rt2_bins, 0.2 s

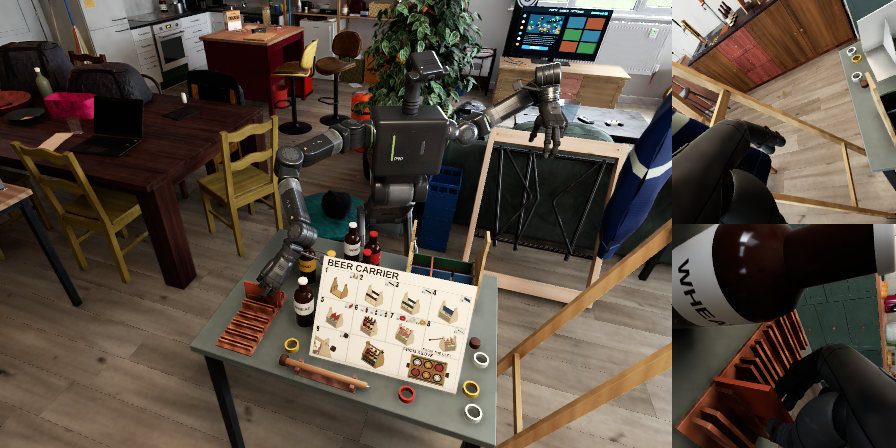R 561 -533 80, -31 -45 -84, 92 -37 -13, 13, tips 15 33 124, 24 61 125, 6 61 125, -10 40 66, -22 39 60. L 338 355 460, 0 0 -100, -100 0 0, 96, tips 15 12 123, 24 -105 124, 6 -106 125, -10 -40 66, -21 -39 60. Base. Camera 1476 -379 993, -81 5 -59, 6 100 1

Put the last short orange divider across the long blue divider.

0 128 129 124 128 128 128 221 128 128 128 128 128 128 128 128 128 128 128 128 128 128 128 128 128 128 128 128 128 0 128 128 128 128 128 128 128 128 128 128 128 128 128 128 128 128 128 128
